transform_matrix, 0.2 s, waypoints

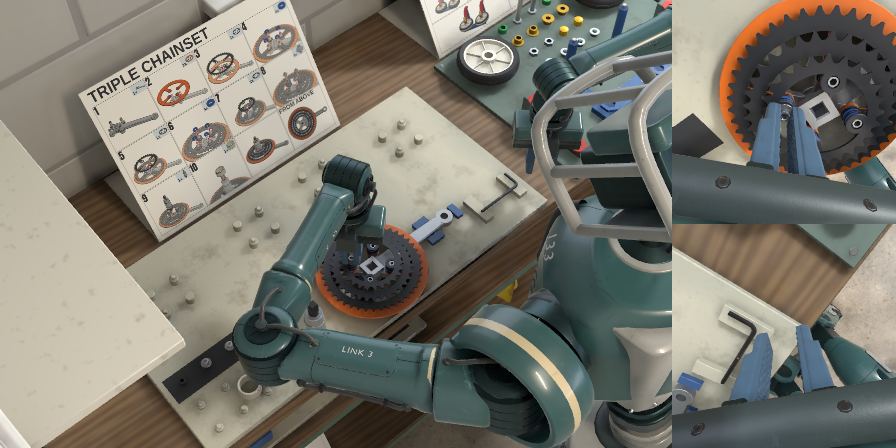R 331 -253 77, 0 -1 -100, -76 -65 0, 23. L 445 104 63, 0 0 -100, -80 -60 0, 8. Base. Camera -178 693 1347, 43 -39 -81, -71 -70 -4
right matrix: 0.646 -0.763 0.000 0.331 -0.763 -0.646 -0.006 -0.253 0.005 0.004 -1.000 0.077; gripper: 0.023
left matrix: 0.601 -0.799 0.002 0.445 -0.799 -0.601 0.002 0.104 0.000 -0.003 -1.000 0.063; gripper: 0.008
base: 0.000 0.000 0.000

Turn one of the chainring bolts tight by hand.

left matrix: 0.883 -0.470 0.001 0.446 -0.470 -0.883 0.002 0.104 0.000 -0.003 -1.000 0.063; gripper: 0.019
